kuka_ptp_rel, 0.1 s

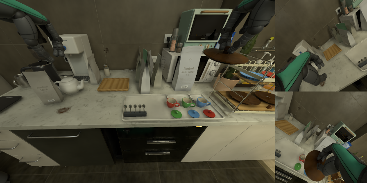R joints 130 70 -73 119 88 -96 48, 415 -250 422, 17 0 -98, 98 0 17, 9, tips 15 34 124, 23 57 125, 6 59 125, -10 43 55, -22 42 51. L joints 149 73 -98 122 90 -88 49, 422 250 397, 17 0 -98, -98 0 -17, 23, tips 15 -28 125, 23 -66 126, 6 -66 125, -10 -40 66, -21 -39 60. Torso joints 260. Base. Head 0 30. Camera 138 1 469, 81 0 -59, 0 -100 0

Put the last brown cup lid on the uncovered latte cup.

R: PTP_REL {A1 0.03, A2 -0.08, A3 0.01, A4 0.02, A5 0.00, A6 -0.05, A7 0.07}
R: GRIP(0.0)
L: PTP_REL {A1 0.01, A2 0.10, A3 0.00, A4 0.02, A5 0.01, A6 0.00, A7 -0.06}
SET_base({forward 0.2, left -11.7, turn_left 0.00})
